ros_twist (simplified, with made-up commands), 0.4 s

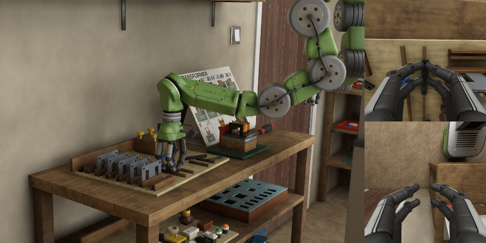R 333 -497 135, 0 0 -100, 0 100 0, 22, tips 18 -19 146, 18 19 147, -18 19 147, -18 -19 146. L 423 381 34, 0 0 -100, -5 100 0, 1, tips 18 6 145, 18 -10 145, -18 -11 145, -18 9 145. Base. Camera -520 1608 536, 58 -79 -22, -80 -60 2

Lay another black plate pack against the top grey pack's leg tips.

right_twist: {linear: {x: 0.000, y: 0.000, z: 0.000}, angular: {x: 0.00, y: 0.00, z: 0.00}}
right_gripper: {position: 0.022}
right_thumb: {thumb_x: 0.000, thumb_y: 0.000, thumb_z: 0.000}
right_index: {index_x: 0.000, index_y: 0.000, index_z: 0.000}
right_middle: {middle_x: 0.000, middle_y: 0.000, middle_z: 0.000}
right_ring: {ring_x: 0.000, ring_y: 0.000, ring_z: 0.000}
left_twist: {linear: {x: 0.001, y: 0.000, z: 0.022}, angular: {x: 0.00, y: 0.00, z: 0.00}}
left_gripper: {position: 0.000}
left_thumb: {thumb_x: 0.000, thumb_y: -0.016, thumb_z: -0.010}
left_index: {index_x: 0.000, index_y: 0.021, index_z: -0.016}
left_middle: {middle_x: 0.000, middle_y: 0.021, middle_z: -0.016}
left_ring: {ring_x: 0.000, ring_y: -0.021, ring_z: -0.015}
cmd_vel: {linear: {x: 0.000, y: 0.000}, angular: {z: 0.000}}
